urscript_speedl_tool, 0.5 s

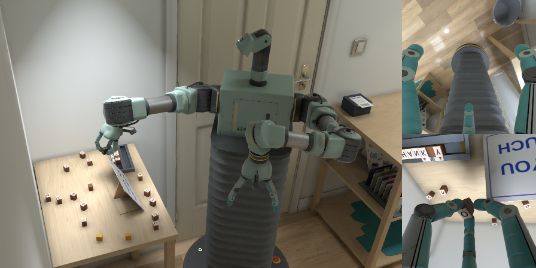R -360 1206 1646, -30 95 6, -28 -3 -96, 21, tips 0 -19 146, 15 8 147, -16 10 146. L 204 1003 1144, 0 100 0, -93 0 -37, 142, tips 0 82 147, 71 -41 147, -71 -41 147. Base. Camera 1361, 2 56 83, 100 -4 0

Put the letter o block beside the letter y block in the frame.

speedl(in_tool([0.070, -0.110, 0.129, 0.19, -0.04, 0.71]), a=5) # right
rq_move(244) # right
set_thumb([0.000, 0.000, 0.000]) # right
set_index([0.000, 0.000, 0.000]) # right
set_middle([0.000, 0.000, 0.000]) # right
speedl(in_tool([0.000, 0.000, 0.000, 0.00, 0.00, 0.00]), a=5) # left
rq_move(0) # left
set_thumb([0.000, 0.000, 0.000]) # left
set_index([0.000, 0.000, 0.000]) # left
set_middle([0.000, 0.000, 0.000]) # left
set_base([0.000, 0.000, 0.000])
